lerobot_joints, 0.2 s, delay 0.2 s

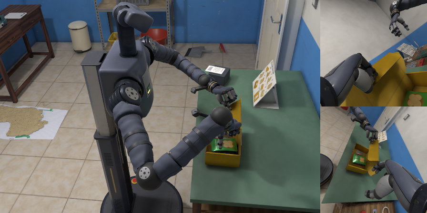R joints 48 61 -28 111 98 -86 -28, 461 -257 1113, 0 0 -100, 35 93 0, 66, tips 15 7 125, 24 87 126, 6 87 125, -10 40 66, -21 39 60. L joints 29 52 -54 118 -15 -3 67, 506 54 1032, 50 -61 -61, -38 47 -79, 0, tips 21 -44 80, 18 -44 123, 6 -44 74, -10 -40 66, -22 -39 60. Torso joints 761. Base. Camera 383 -1200 1987, -14 79 -60, 99 13 -6
{"right_j1.pos": 48.3, "right_j2.pos": 60.7, "right_j3.pos": -27.8, "right_j4.pos": 111.1, "right_j5.pos": 98.2, "right_j6.pos": -86.4, "right_j7.pos": -28.0, "right_grip.pos": 69, "right_thumb_x.pos": 15.0, "right_thumb_y.pos": 6.5, "right_thumb_z.pos": 124.7, "right_index_x.pos": 23.6, "right_index_y.pos": 87.3, "right_index_z.pos": 125.6, "right_middle_x.pos": 6.2, "right_middle_y.pos": 87.3, "right_middle_z.pos": 125.3, "right_ring_x.pos": -9.8, "right_ring_y.pos": 40.1, "right_ring_z.pos": 65.8, "right_little_x.pos": -21.3, "right_little_y.pos": 38.9, "right_little_z.pos": 59.6, "left_j1.pos": 28.7, "left_j2.pos": 51.7, "left_j3.pos": -53.8, "left_j4.pos": 117.6, "left_j5.pos": -14.6, "left_j6.pos": -3.1, "left_j7.pos": 67.2, "left_grip.pos": 0, "left_thumb_x.pos": 20.7, "left_thumb_y.pos": -43.8, "left_thumb_z.pos": 80.4, "left_index_x.pos": 18.3, "left_index_y.pos": -44.0, "left_index_z.pos": 123.2, "left_middle_x.pos": 5.6, "left_middle_y.pos": -44.1, "left_middle_z.pos": 74.1, "left_ring_x.pos": -10.1, "left_ring_y.pos": -40.3, "left_ring_z.pos": 65.8, "left_little_x.pos": -21.9, "left_little_y.pos": -38.6, "left_little_z.pos": 60.1, "t1.pos": 761.1, "forward.pos": 0.0, "left.pos": 0.0, "turn_left.pos": 0.0}

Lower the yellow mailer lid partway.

{"right_j1.pos": 48.3, "right_j2.pos": 60.7, "right_j3.pos": -27.8, "right_j4.pos": 111.0, "right_j5.pos": 98.2, "right_j6.pos": -86.4, "right_j7.pos": -28.0, "right_grip.pos": 69, "right_thumb_x.pos": 15.2, "right_thumb_y.pos": 6.0, "right_thumb_z.pos": 124.8, "right_index_x.pos": 23.5, "right_index_y.pos": 87.5, "right_index_z.pos": 125.6, "right_middle_x.pos": 6.1, "right_middle_y.pos": 87.4, "right_middle_z.pos": 125.0, "right_ring_x.pos": -9.9, "right_ring_y.pos": 40.1, "right_ring_z.pos": 65.8, "right_little_x.pos": -21.2, "right_little_y.pos": 39.1, "right_little_z.pos": 59.6, "left_j1.pos": 22.2, "left_j2.pos": 49.8, "left_j3.pos": -47.2, "left_j4.pos": 118.3, "left_j5.pos": -16.8, "left_j6.pos": -0.7, "left_j7.pos": 66.0, "left_grip.pos": 0, "left_thumb_x.pos": 20.7, "left_thumb_y.pos": -43.7, "left_thumb_z.pos": 80.1, "left_index_x.pos": 19.3, "left_index_y.pos": -36.2, "left_index_z.pos": 119.6, "left_middle_x.pos": 5.6, "left_middle_y.pos": -44.1, "left_middle_z.pos": 74.2, "left_ring_x.pos": -10.2, "left_ring_y.pos": -40.2, "left_ring_z.pos": 65.8, "left_little_x.pos": -21.9, "left_little_y.pos": -38.1, "left_little_z.pos": 60.5, "t1.pos": 761.0, "forward.pos": 0.0, "left.pos": 0.0, "turn_left.pos": 0.0}
